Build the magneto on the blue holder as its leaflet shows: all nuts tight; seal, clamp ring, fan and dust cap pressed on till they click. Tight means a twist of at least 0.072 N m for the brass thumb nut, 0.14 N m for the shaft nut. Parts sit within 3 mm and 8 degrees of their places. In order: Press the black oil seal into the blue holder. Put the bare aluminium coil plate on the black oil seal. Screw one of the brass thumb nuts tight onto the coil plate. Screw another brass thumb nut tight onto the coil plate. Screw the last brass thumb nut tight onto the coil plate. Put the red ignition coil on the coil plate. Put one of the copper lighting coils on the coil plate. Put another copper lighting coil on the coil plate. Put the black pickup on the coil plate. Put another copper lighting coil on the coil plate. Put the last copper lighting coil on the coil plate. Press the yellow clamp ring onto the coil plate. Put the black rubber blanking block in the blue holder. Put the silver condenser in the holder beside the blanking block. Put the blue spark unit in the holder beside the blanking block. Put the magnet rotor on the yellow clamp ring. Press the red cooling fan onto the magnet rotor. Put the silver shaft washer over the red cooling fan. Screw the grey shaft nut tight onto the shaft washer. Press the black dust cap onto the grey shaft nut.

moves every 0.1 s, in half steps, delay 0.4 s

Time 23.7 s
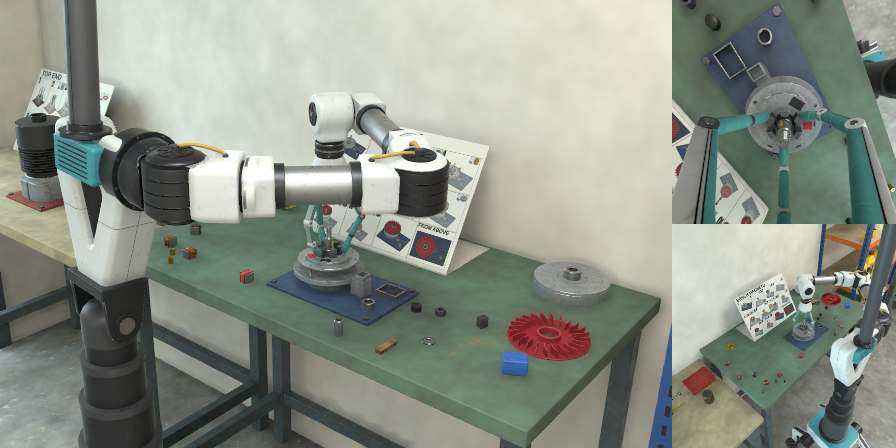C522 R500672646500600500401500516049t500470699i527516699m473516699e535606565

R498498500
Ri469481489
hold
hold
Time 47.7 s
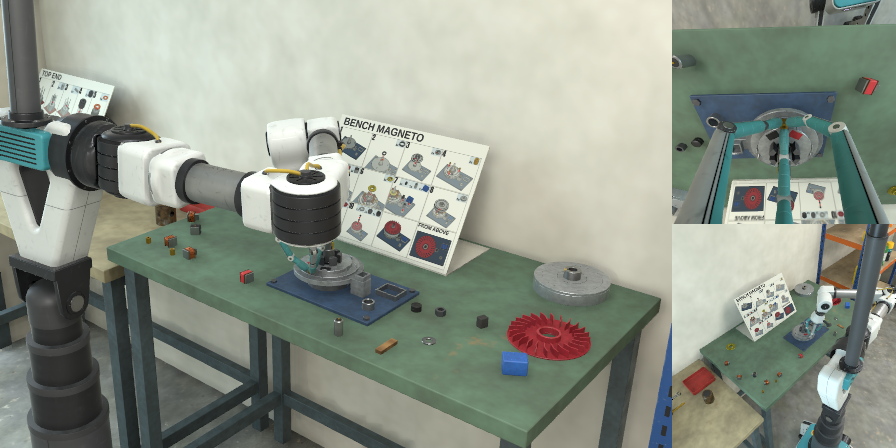C522 R491677635514597518466488593007t500490699i509505699m491505699e492605534

R496492500489416485500t500498500i501501500m498501500
R496492500483382479500t500498500i501501500m498501500e496502494
R498494500479364475500t500498500i502501500m497501500e496504492
R496496500480358473500m498501500
R496498500480356473500t500498500
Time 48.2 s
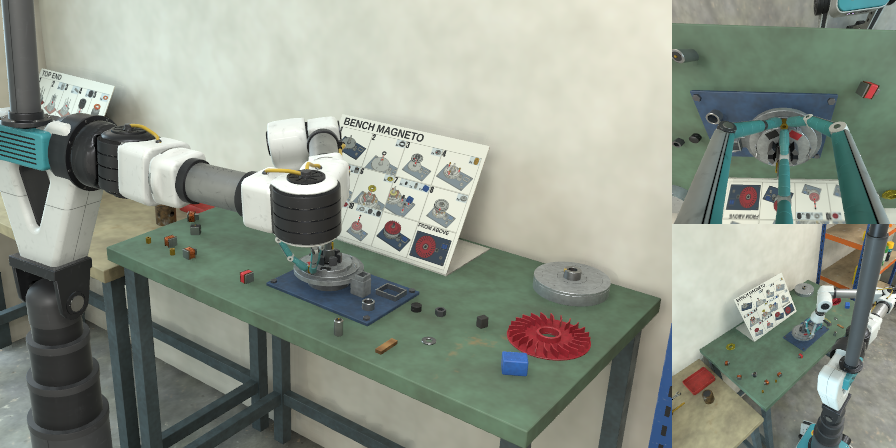C522 R491677635514597518458490590010t500489700i510506700m490506700e492605534

R496498500477356475500i501501500
R498496500477356475500
R498496500480356473500
R496498500480356473500e496506492
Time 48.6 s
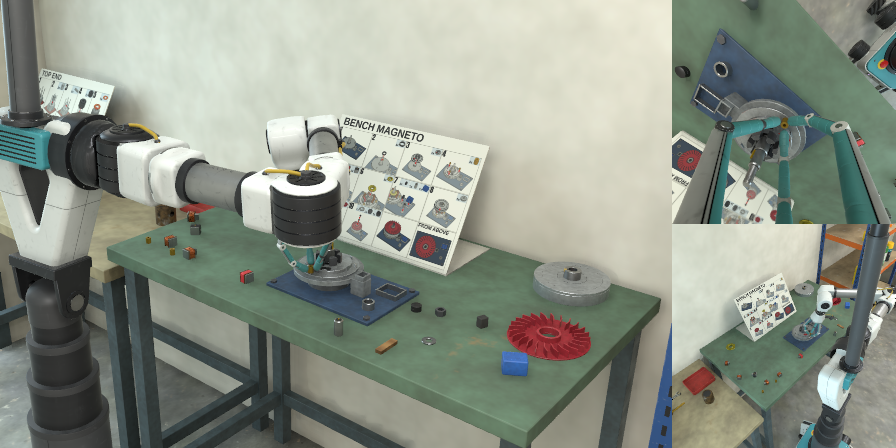C522 R491677635514597518404509528015t500487700i512507700m487508700e492605534

R496498498480356473500
R496498500479356475500
R498498500477356475500
R498496500479356475500
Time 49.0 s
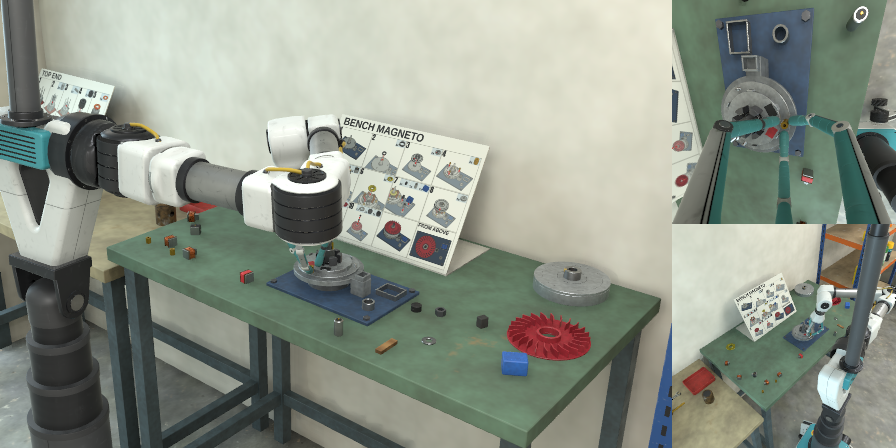C522 R491676635514597518419521446017t500485700i513507700m487508700e492605534

R496496500480356473500
R496498500480356473500
R496498500480356473500
R498498500479356475500e496504496
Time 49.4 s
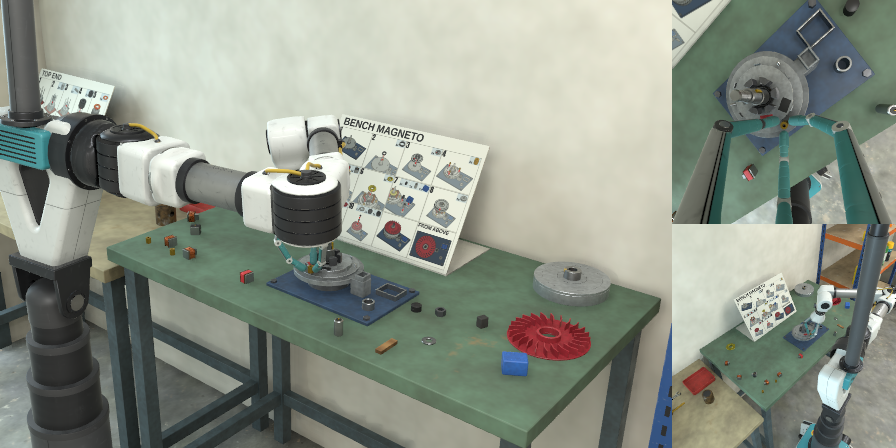C522 R491677635514597518480520404017t500485700i513507700m487508700e492605534

R498496500479356475500
R498496500479356475500
R496498500480356473500
R496498500478356473500
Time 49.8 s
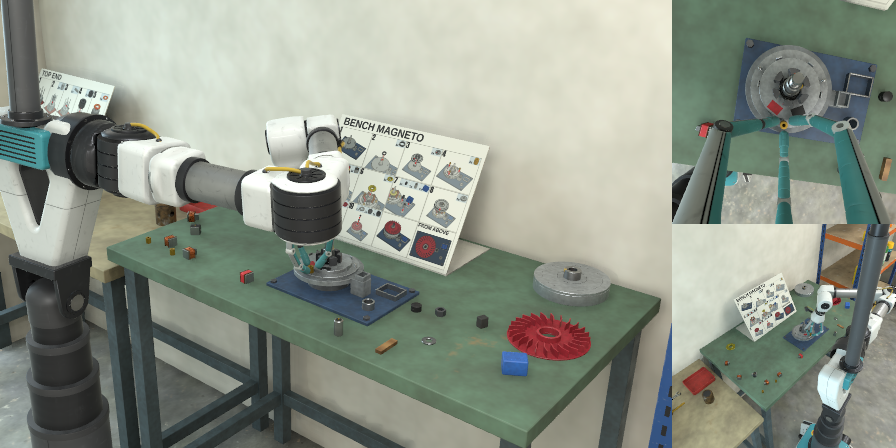C522 R491677635514597518561505421017t500485700i513507700m487508700e492605534

R496498500478356473500
R498498500477356475500
R498500500479356475500e495504490
R498502500479356475500
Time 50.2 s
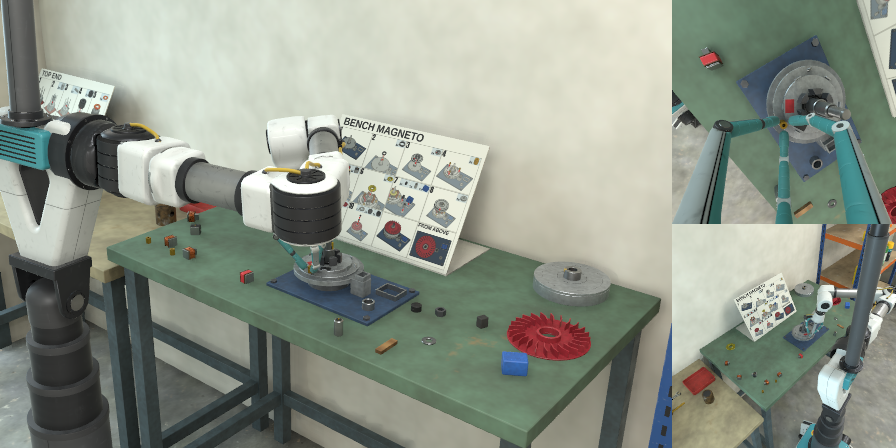C522 R491677635514597518599485505017t500485700i513507700m487508700e492605534

R496504500483380479500
R496502500489426485500
hold
hold
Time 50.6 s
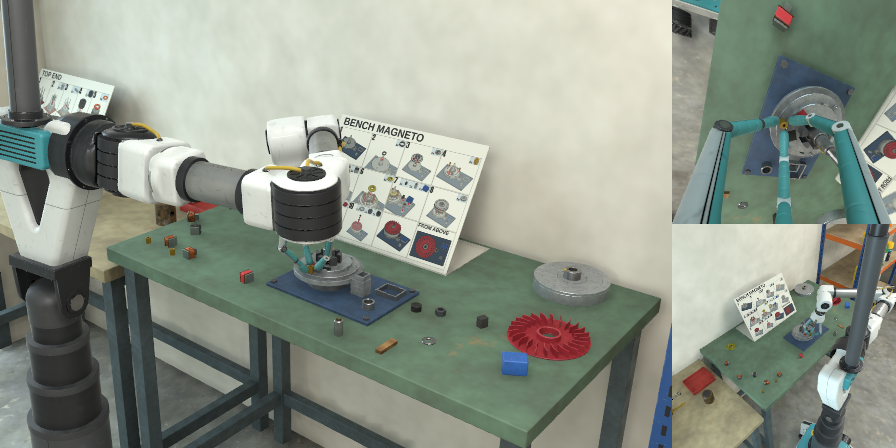C522 R491677635514597518558477578017t500485700i513507700m487508700e492605534

hold
hold
R498498500502510502500t500503500i497498500m502498500
R498498500504524504500t500506500i495497500m504497500
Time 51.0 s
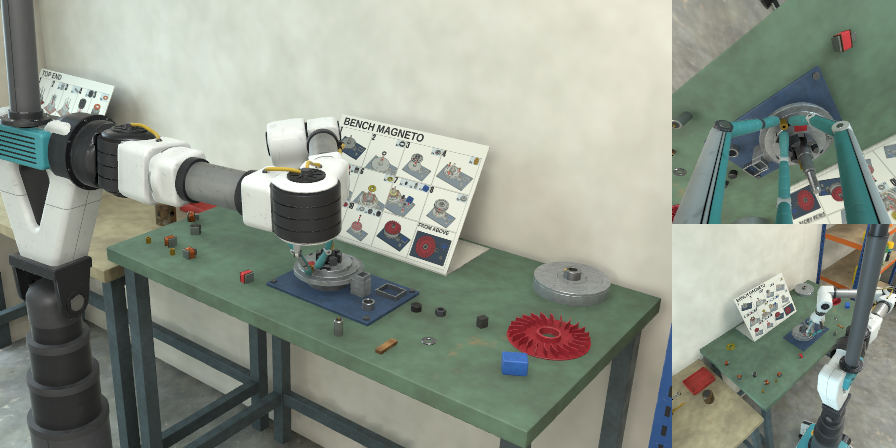C522 R491677635514597518518480596017t500485700i513507700m487508700e492605534

R498498500509564513500m504497500
R496496500515602519500t500501500i495497500m505498500
R496496500519630523500t500503499i498499499m502499499
R496498500521640525500t500507497i492497496m506496497
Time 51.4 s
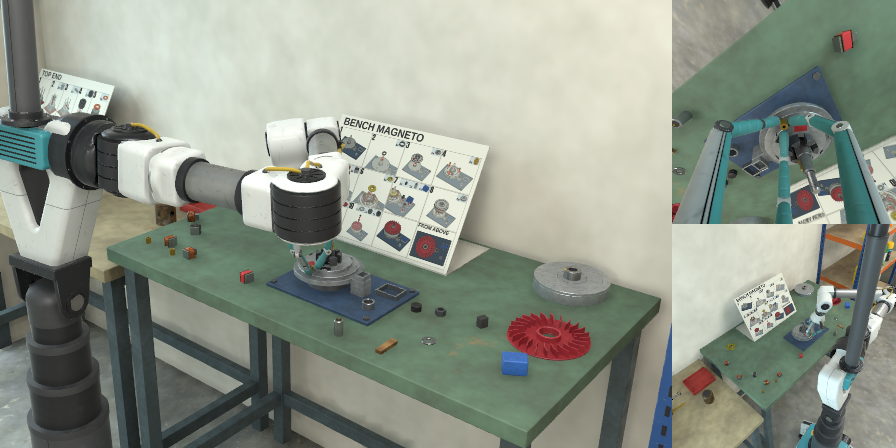C522 R491678635514597518523479595012t500488700i511506700m489506700e492605534

R496498500521642525500t500512496i487495495m510492495e498508494
R498498500521644525500t500513496i484493494m513490494
R498496500521644525500
R498496500523644525500t500511496
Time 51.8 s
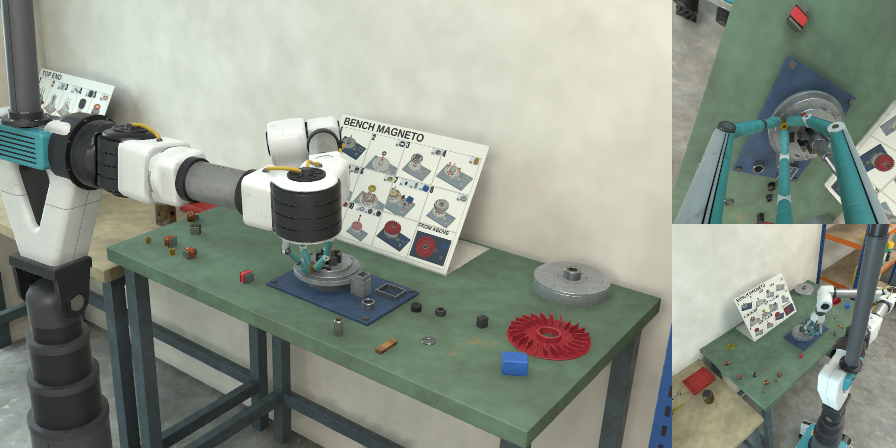C522 R491678635514597518579478558009t500489700i510505700m491506700e492604534

R498496500523644525500
R498496500523644525500
R498498500521644525500
R498496500521644525500
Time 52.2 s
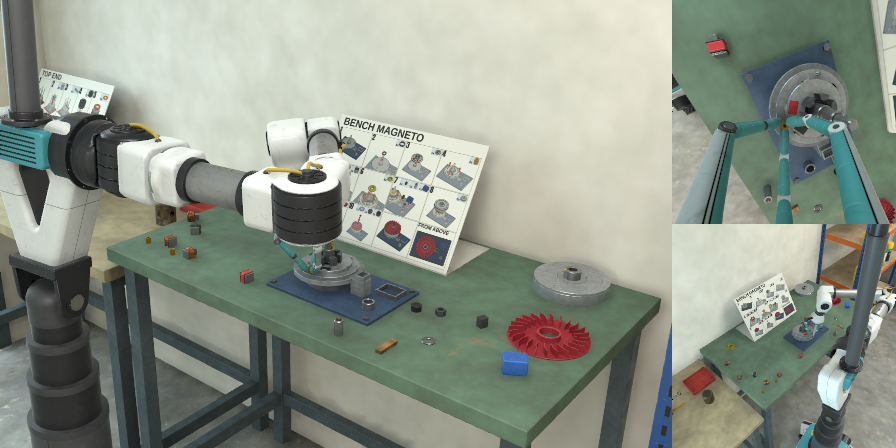C522 R491678635514598517597490476007t500490700i509505700m492505699e492605534

R498496500521644525500e498506496
R498496500523644525500
R498496500523644525500
R498498500523644525500i485494494m511490495
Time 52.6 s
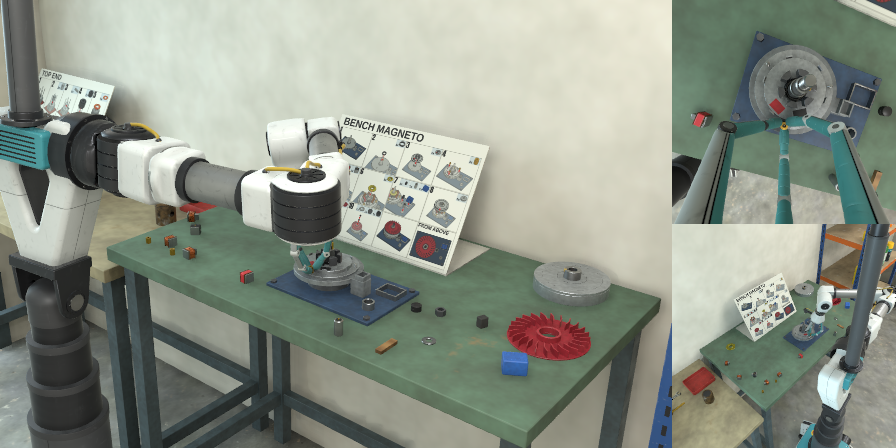C522 R491678635514597518555507417007t500490700i509504700m492505699e492605534

R498496500521644525500
R498496500521644525500
R496496500521644525500
R496496500521644525500e498506494
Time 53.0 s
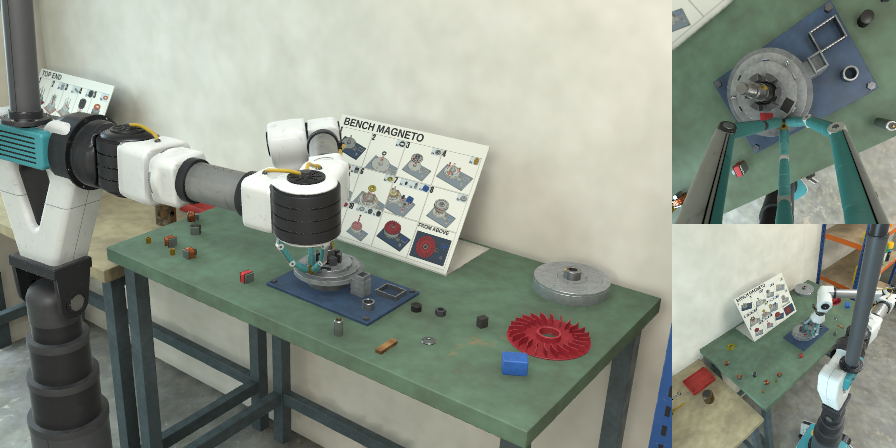C522 R491678635514597518473521406007t500490700i509504700m492505699e492605534

R496496500523644525500
R496496502523644525500i488492495m513491494
R498496502523644525500
R498496502521644525500
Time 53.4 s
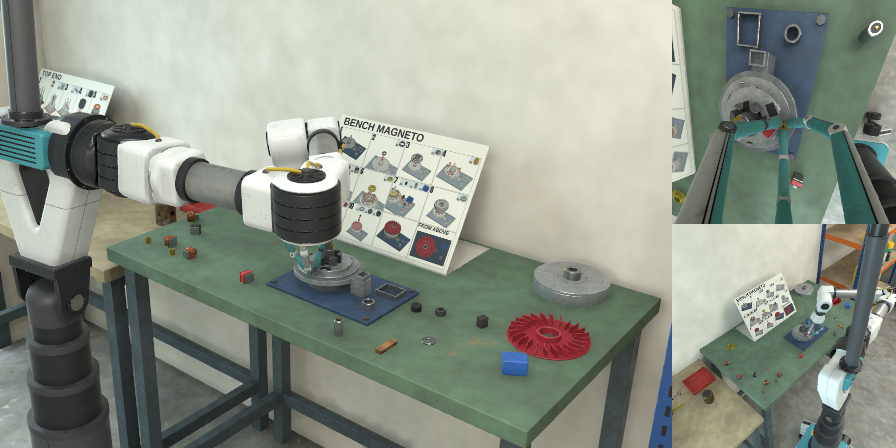C522 R491678635514597517406519472007t500490700i507506699m491505699e492605534

R498496502521644525500
R498496500521636525500
R498496500515598517500e496506492
hold
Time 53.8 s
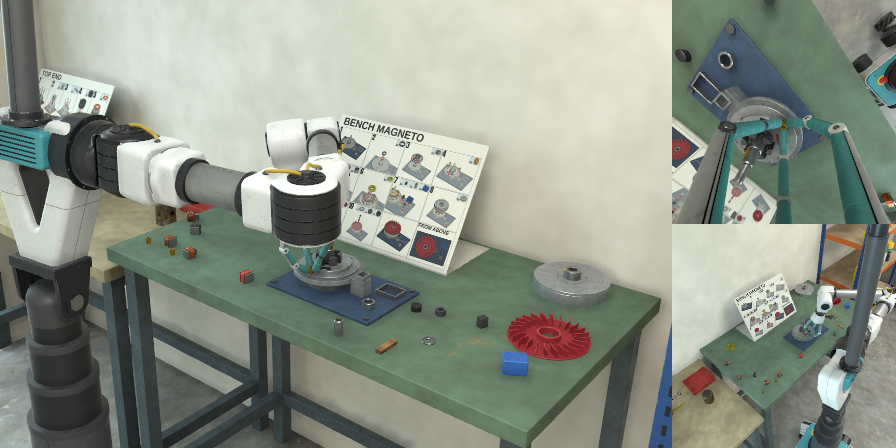C522 R491678635514597518411505544007t500490700i507506699m491505699e492606534

Rt500510497i490492496m511490495
Rt500509497i491493496m509491496
Rt500510496i489492495m510490495
Rt500508497i491494497m508492496
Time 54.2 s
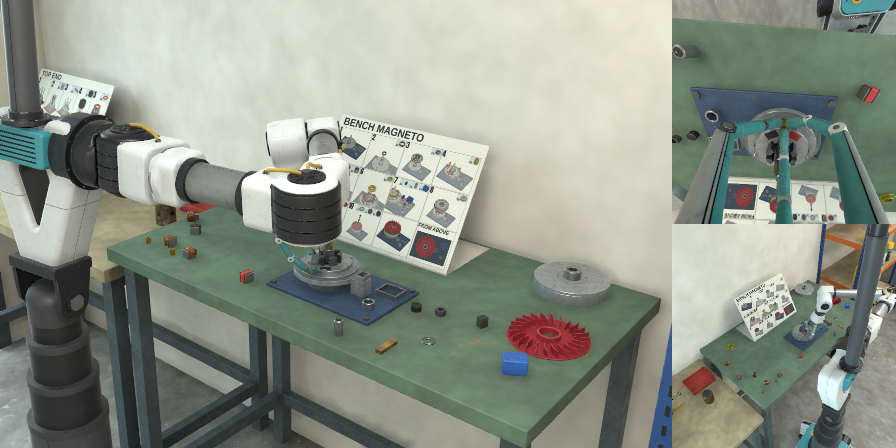C522 R491678635514597517461489592007t500491699i508506699m491506699e492605534

R498496500500496500500t500504499i495497499m504496498
R498496500498486498500t500500501i499500500m500501500
R498494500494458492500t500499500i501500500m499501500
R496492500489418483500t500499500i501501500m499501500
R496492500483382479500t500498499i501501499m498501499
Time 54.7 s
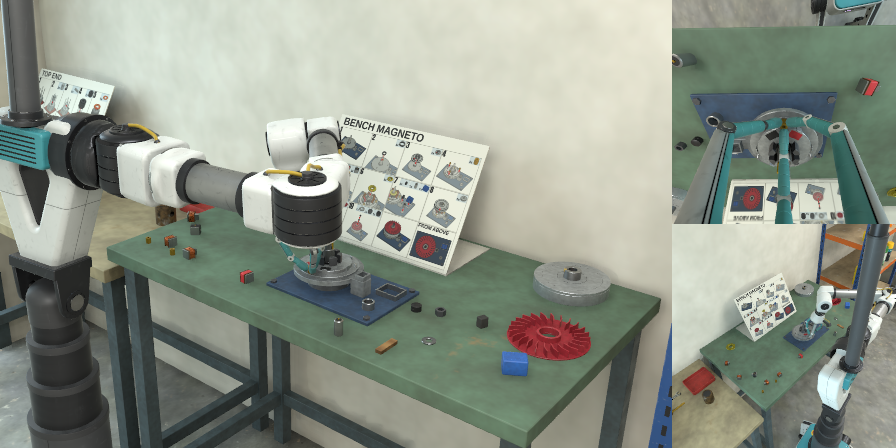C522 R491678635514597517465489593007t500490699i509505699m491505700e492606535

R496494500479364475500t500498500i502501499m497501500
R496496500479358475500t500497500
R496498500479356475500t500498500
R496498498479356475500e496506494
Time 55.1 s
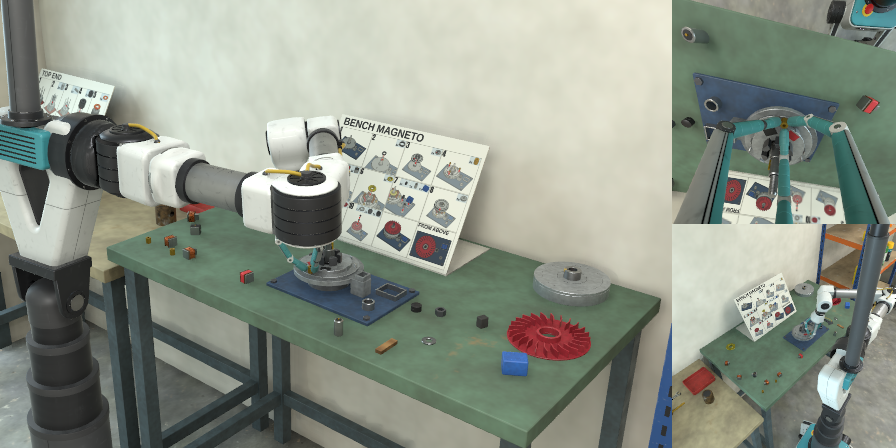C522 R491677635514597518431497572012t500488700i511507700m490506700e492606534

R498498500480356473500
R498498500480356473500
R496498500480356473500
R496498500480356473500
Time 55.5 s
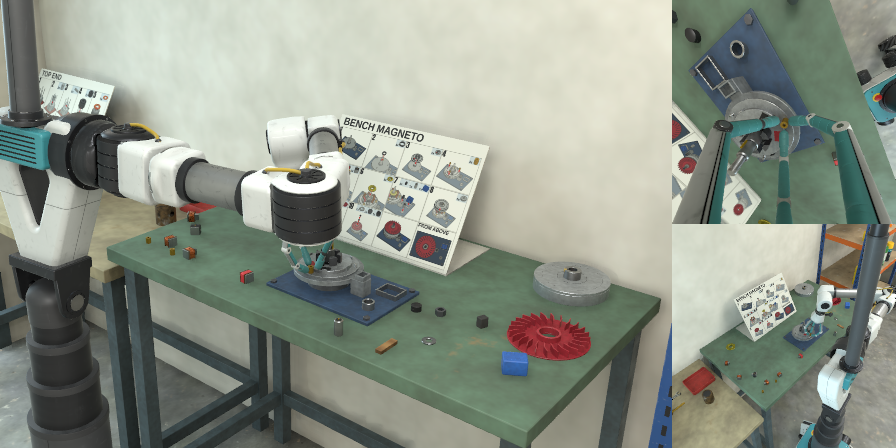C522 R491677635514597518401513507016t500485700i512507699m487507700e492605534

R496496500480356473500
R498496500480356473500
R498496500478356473500
R498498500477356475500e498502494
